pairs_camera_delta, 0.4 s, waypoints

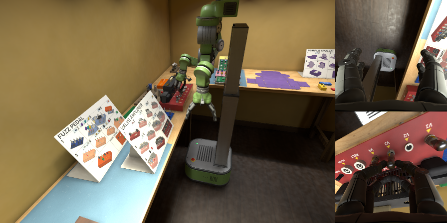R 94 -188 1456, -14 76 63, -61 43 -66, 15, tips 18 -15 146, 18 16 146, -18 7 143, -18 -7 143. L 180 27 947, 4 86 51, -98 -6 18, 126, tips 18 74 147, 18 -74 147, -18 -74 147, -18 74 147. Base. Camera 722, -4 -86 -51

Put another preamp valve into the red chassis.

R: position x=+0 y=+10 z=+5 rotation rx=+0.0 ry=-0.4 rz=-0.3 grip=-15 thumb thumb_x=+0 thumb_y=+10 thumb_z=-4 index index_x=-2 index_y=-13 index_z=-5 middle middle_x=+0 middle_y=-3 middle_z=-1 ring ring_x=+0 ring_y=+3 ring_z=-1 | L: position x=+0 y=+0 z=+0 | base forward=+0 left=+0 turn_left=+0.0
